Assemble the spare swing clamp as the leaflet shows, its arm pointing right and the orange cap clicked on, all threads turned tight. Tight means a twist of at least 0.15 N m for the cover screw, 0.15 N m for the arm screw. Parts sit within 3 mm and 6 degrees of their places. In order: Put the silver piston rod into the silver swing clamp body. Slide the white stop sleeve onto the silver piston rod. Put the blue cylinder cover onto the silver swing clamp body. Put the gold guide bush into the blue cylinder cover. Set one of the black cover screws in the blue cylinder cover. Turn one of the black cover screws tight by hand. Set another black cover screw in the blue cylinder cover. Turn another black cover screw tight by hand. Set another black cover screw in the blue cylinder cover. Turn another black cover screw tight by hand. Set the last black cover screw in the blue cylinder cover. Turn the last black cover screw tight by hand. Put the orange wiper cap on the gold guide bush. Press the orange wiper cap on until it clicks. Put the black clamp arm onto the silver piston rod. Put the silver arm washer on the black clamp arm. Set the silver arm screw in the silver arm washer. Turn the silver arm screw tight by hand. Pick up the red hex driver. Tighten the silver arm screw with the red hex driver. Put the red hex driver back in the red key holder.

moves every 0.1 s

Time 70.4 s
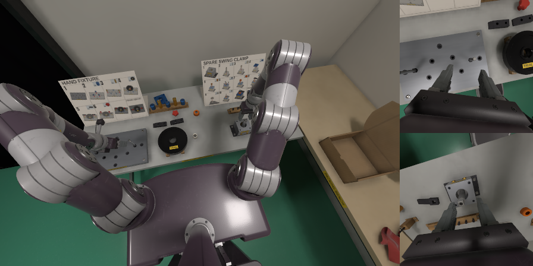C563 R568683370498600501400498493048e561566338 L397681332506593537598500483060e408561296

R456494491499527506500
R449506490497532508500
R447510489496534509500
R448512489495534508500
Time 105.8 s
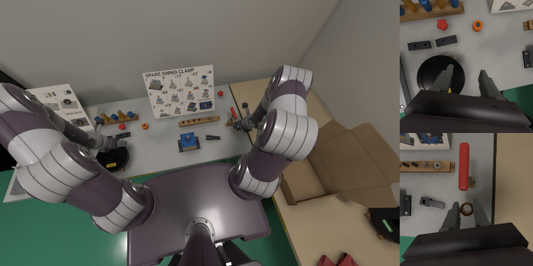C563 R559690363485590541593499537031e561571323 L397681332506593537598500483060e408561296

R475456493498492500500
R466462490499489500500
R458471488499486500500
R452480486498484500500
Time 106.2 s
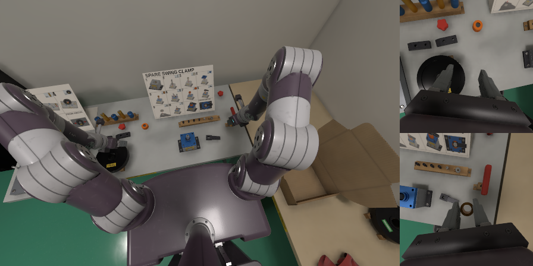C563 R546674360481591537587498550031e552556317 L397681332506593537598500483060e408561296

R449488485498483500500
R448494485499482500500
R447498485499482501500
R447500485499482502500
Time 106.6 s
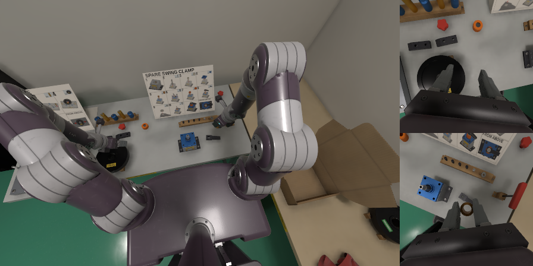C563 R527671356475592530574498567031e540552315 L398681332506593537598500483060e408561296

R448500485500482502500
R448501485500482502500
R448502485500483502500e471503504
R448504485501483503500
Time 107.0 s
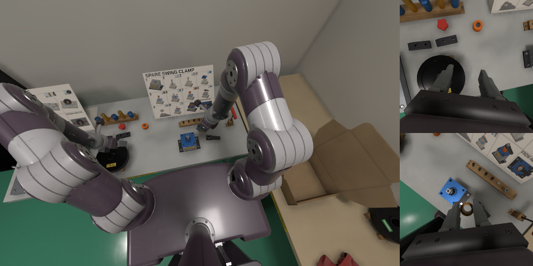C563 R502672350466592521552499585031e528553316 L398681332506593537599500483060e408561296

R453506487501484503500
R461510488501486503500
R475511492501491502500
R489511495
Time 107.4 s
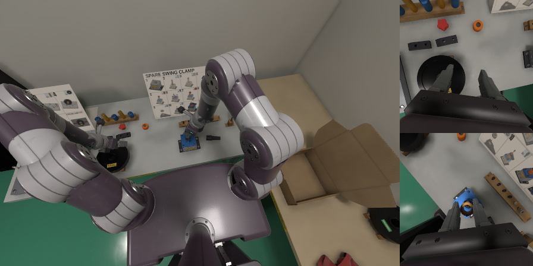C563 R486675346461591516536499593031e519558316 L398682332507593537598500483060e408561296

R497506497500498501500
hold
hold
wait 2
R502500499
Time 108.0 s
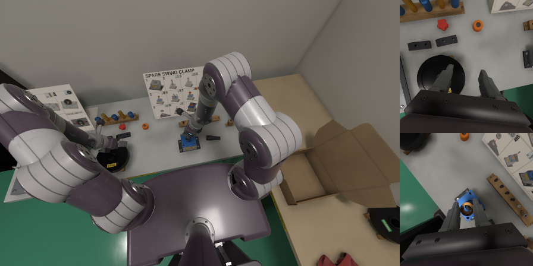C563 R484678345460590515534499594031e518560317 L398682332507593537598500483060e408561296

R502502499
R502503500
R502504500500501500500
R502504500
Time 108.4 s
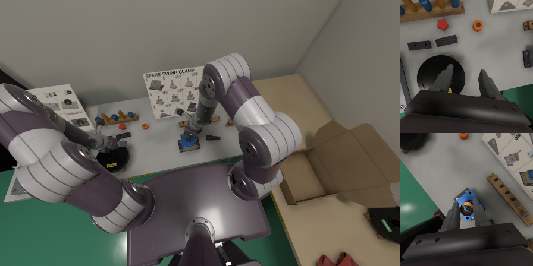C563 R484679346460590515534499594031e518561317 L398682332507593537598500483060e408561296

R502504499
R501504499
R501505499
R501505499
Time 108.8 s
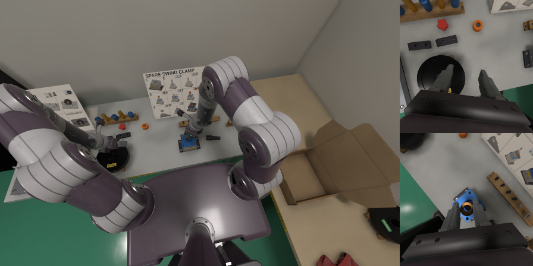C563 R484682346460590515535499594031e518563318 L398682332507593537598500483060e408561296

R502505499
R501504500
R501504499
R501505499
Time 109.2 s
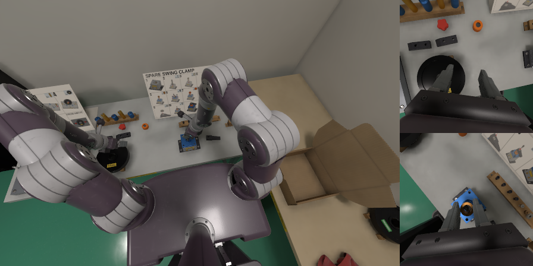C563 R484684346460590515535499594031e518566319 L398682332507593537598500483060e408561296

R501505499
R501504499
R501504499
R502505499
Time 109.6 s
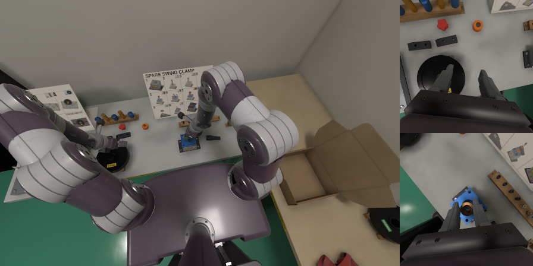C563 R484686346460590516535499594031e517568319 L398682332507593537598500483060e408561296

R502505499
R501504499
R501504499
R501505499
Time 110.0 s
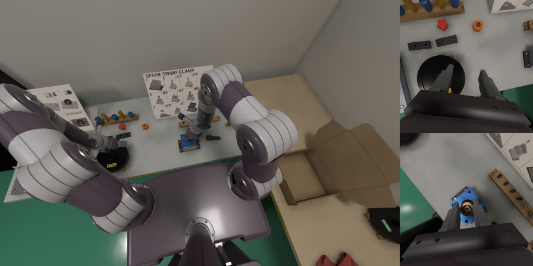C563 R484689346460590515535499594031e517570320 L398682332507593537598500483060e408561296

R501505499
R501504499
R502504499
R502505499
